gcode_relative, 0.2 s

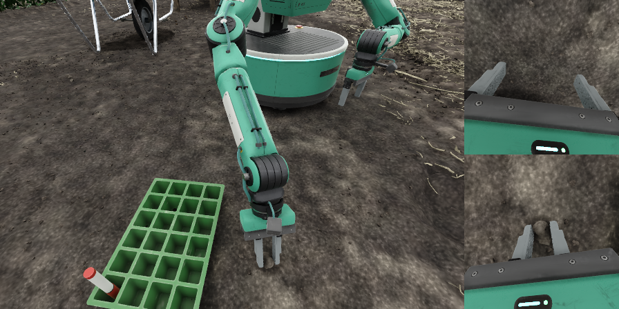R 651 -726 33, 40 -24 -89, -46 -89 4, 27. L 420 -44 123, 0 0 -100, 0 -100 0, 110. Camera 764 -905 533, -60 44 -67, 61 80 -2

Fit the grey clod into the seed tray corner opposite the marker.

T1 G91 G1 X-14.8 Y0.1 Z29.9 A1.9 B3.2 C0.0 S26.2
T2 G91 G1 X0.0 Y0.1 Z0.0
